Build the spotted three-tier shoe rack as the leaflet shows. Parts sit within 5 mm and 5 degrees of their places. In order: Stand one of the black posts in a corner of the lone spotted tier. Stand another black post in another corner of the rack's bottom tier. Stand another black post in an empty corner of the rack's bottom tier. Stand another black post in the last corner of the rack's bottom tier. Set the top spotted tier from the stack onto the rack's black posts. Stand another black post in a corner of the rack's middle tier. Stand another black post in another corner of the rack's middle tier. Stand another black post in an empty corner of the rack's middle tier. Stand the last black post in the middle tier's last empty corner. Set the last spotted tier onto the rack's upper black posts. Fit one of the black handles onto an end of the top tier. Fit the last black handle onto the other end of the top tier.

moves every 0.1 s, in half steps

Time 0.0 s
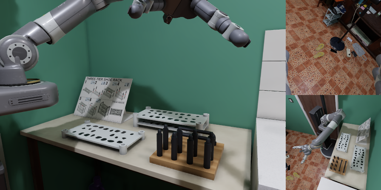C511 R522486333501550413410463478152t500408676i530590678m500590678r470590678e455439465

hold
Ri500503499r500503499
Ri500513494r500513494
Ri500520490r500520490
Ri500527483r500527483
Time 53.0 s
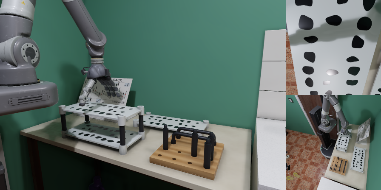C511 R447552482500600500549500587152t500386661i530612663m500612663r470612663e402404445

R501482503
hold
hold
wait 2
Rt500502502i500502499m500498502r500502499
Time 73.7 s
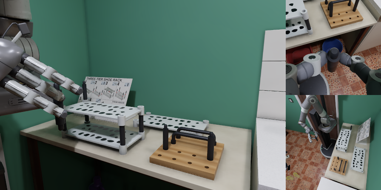C511 R443523371560564548563499422016t500479675i530595676m500519677r470597676e408404401

R490460528502482501500
R523464553500480500500
R546470572499478502500
R559476579502478501500
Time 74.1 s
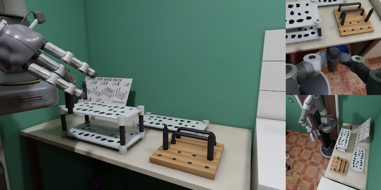C511 R449516384551565556574499433016t500479675i530595676m500519677r470597676e395401410

R567480579502480501500
R574484578500482500500
R573488579501482498500
R573490579501482498500
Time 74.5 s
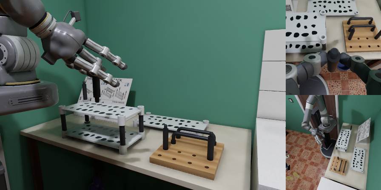C511 R465513402542564564584500445016t500479675i530595676m500519677r470597676e391400414

R577492576500484500500
R577492576500484500500
R576492578501484498500
R577494576501484498500
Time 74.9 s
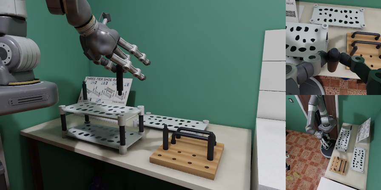C511 R479511417534565568589500455016t500479675i530595676m500519677r470597676e397401415

R577496576501486498500
R577496576501486498500
R576494578501484498500
R578494579501484498500
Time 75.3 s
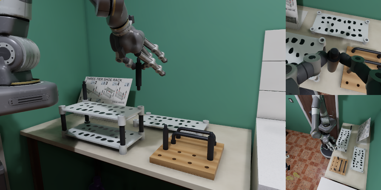C511 R498510437523565572595500469016t500479675i530595676m500519677r470597676e410402417

R578496579501484498500
R575496580501486498500
R577494581501486498500
R575494580501484498500
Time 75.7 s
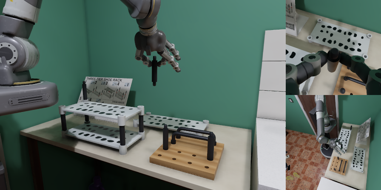C511 R515508455514565575598500481016t500479675i530595676m500519677r470597676e424406422

R575496582500484500500
R575496582500484500500
R572496583501484498500
R570494584503484499500
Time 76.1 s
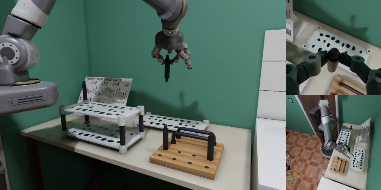C511 R530507474503565576600501495016t500479675i530595676m500519677r470597676e440414428

R569494586503482499500
R566494588501482498500
R563492591501482498500
R557490595501480498500
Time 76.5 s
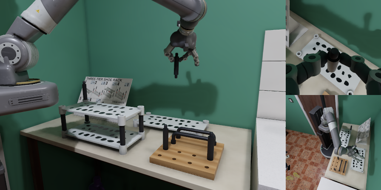C511 R542505491493565575600501509016t500479675i530595676m500519677r470597676e455426435

R550488592501480498500
R537488588503480499500
R523486583503482499500
R504484578502482501500
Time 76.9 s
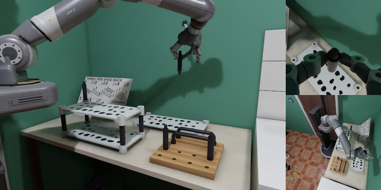C511 R551502511481565573597501525016t500479675i530595676m500519677r470597676e468442442

R482480574502480501500
R453480560501482498500
R426478546501484498500
R406476526503486499500
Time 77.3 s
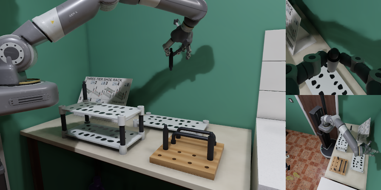C511 R538497526470565570592501539016t500479675i530595676m500519677r470597676e467443448

R397482508502490501500e431418503
R395486496499494502500
R393490489500494500500
R392492482
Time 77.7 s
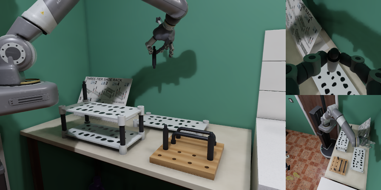C511 R517495525467564569590500543016t500479675i530595676m500519677r470597676e450425447

R394494477497496501500
R394496475
R395498473
R396500469
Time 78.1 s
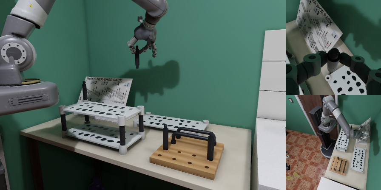C511 R491494520466565568590500545016t500479675i530595676m500519677r470597676e432411441

R399502468
R431502479
hold
R503502499
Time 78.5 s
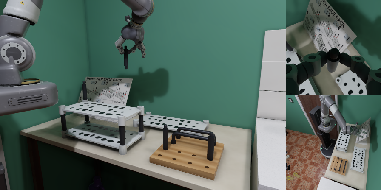C511 R479494516466565568589500545016t500479675i530595676m500519677r470597676e420406436

hold
hold
hold
R500498500
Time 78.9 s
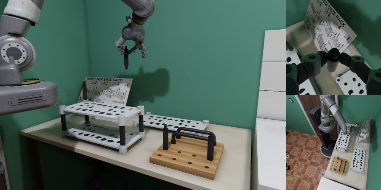C511 R479494516465565568589501545016t500479675i530595676m500519677r470597676e421406436

hold
hold
hold
hold
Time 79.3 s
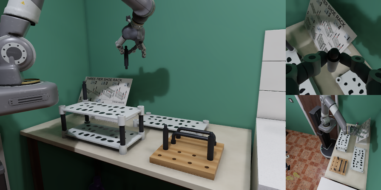C511 R479494516465565568589501545016t500479675i530595676m500519677r470597676e421406436

R456502486
R411506470
R390506463503502499500
R394508464
